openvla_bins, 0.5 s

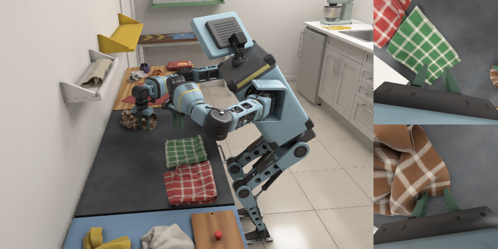R -234 17 1683, 5 88 48, 90 18 -41, 38. L -40 5 1435, 3 89 46, -63 -34 70, 38. Base. Camera 1600, -4 -88 -46

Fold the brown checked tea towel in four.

128 128 128 128 128 128 82 128 128 128 128 128 128 88 128 128 128
